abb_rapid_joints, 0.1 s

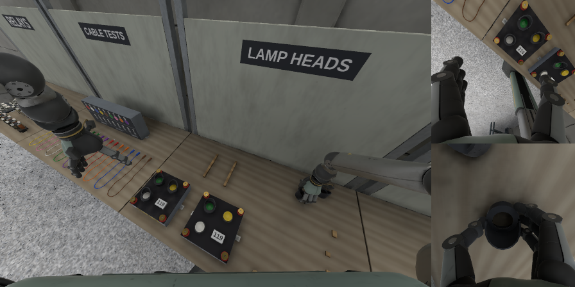R joints 76 58 -121 75 -47 3 -63, 475 -488 24, -1 1 -100, -99 11 1, 53, tips 0 -36 145, 23 26 147, 0 34 146, -23 25 146. L joints 149 63 -142 121 -81 22 -122, 425 380 391, -1 0 -100, 17 -98 0, 126, tips 0 76 145, 23 -74 147, 0 -74 147, -23 -74 147. Torso joints 924. Base. Camera 135 -1 801, 69 -1 -73, -1 -100 0
T_ROB_R: MoveAbsJ [76.4,58.4,-120.9,75.4,-47.2,3.2,-63.3], vmax, fine, tool0;
T_ROB_R: g_MoveTo 52.6;
T_ROB_R: Set_thumb [0.0,-36.1,144.7];
T_ROB_R: Set_index [23.0,26.1,146.5];
T_ROB_R: Set_middle [0.0,34.2,146.0];
T_ROB_R: Set_ring [-23.0,24.6,146.5];
T_ROB_L: MoveAbsJ [149.0,63.0,-142.1,120.6,-81.1,21.8,-122.2], vmax, fine, tool0;
T_ROB_L: g_MoveTo 126.1;
T_ROB_L: Set_thumb [0.0,75.7,144.9];
T_ROB_L: Set_index [23.0,-74.0,146.6];
T_ROB_L: Set_middle [0.0,-74.0,146.6];
T_ROB_L: Set_ring [-23.0,-74.0,146.6];
Set_torso [924.2];
Set_base [0.0,0.0,0.0];

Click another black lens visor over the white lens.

T_ROB_R: MoveAbsJ [77.6,59.4,-120.6,77.2,-48.6,2.7,-62.9], vmax, fine, tool0;
T_ROB_R: g_MoveTo 37.6;
T_ROB_R: Set_thumb [0.0,-14.6,139.8];
T_ROB_R: Set_index [23.0,12.6,143.5];
T_ROB_R: Set_middle [0.0,24.0,145.0];
T_ROB_R: Set_ring [-23.0,11.6,143.5];
T_ROB_L: MoveAbsJ [149.0,63.1,-142.1,120.7,-81.1,21.7,-122.2], vmax, fine, tool0;
